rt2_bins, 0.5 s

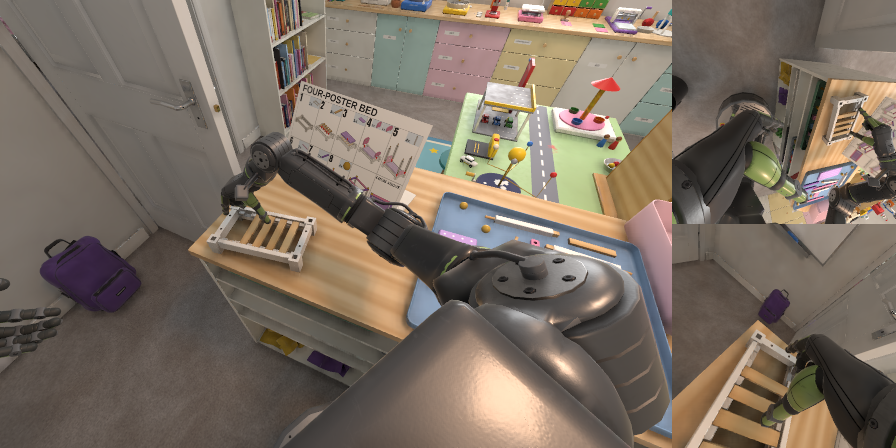R 602 -152 95, -3 1 -100, 81 59 -2, 71, tips 15 -11 123, 18 105 124, 5 44 79, -10 40 66, -22 39 60. L 490 203 242, -22 -96 -17, -17 -14 98, 96, tips 15 12 123, 21 -106 124, 4 -106 125, -13 -107 122, -28 -104 102. Base. Head -37 49. Camera 86 -46 618, 52 -39 -76, -61 -80 0

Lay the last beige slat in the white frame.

0 109 106 128 128 128 125 103 128 136 129 127 121 129 128 128 126 128 128 128 128 128 128 128 128 128 128 128 128 0 128 128 128 128 128 128 128 128 128 128 128 128 128 128 128 128 128 128 128 128
